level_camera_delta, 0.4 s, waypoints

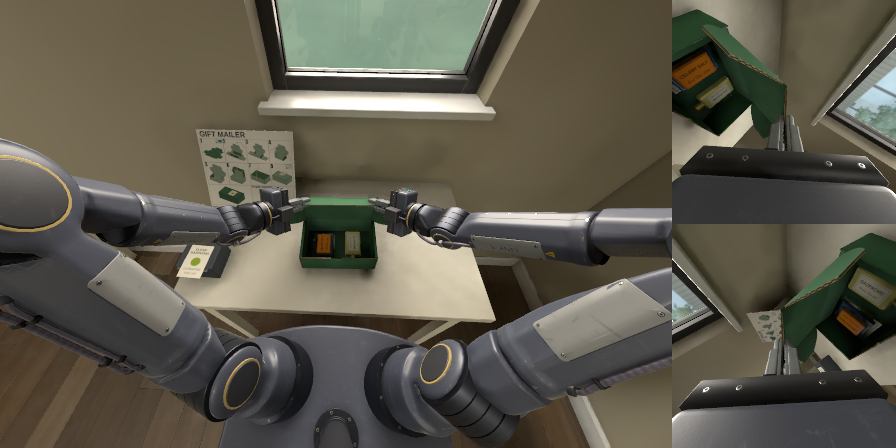R 103 486 424, -63 40 67, -1 85 -52, 2. L -87 487 427, 65 40 65, 1 -85 52, 2. Base. Head 3 54. Camera 749, 0 81 59, 100 0 0

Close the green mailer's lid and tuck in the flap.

R498514496539499500498 L502514495538501499498 B500500500 E500500
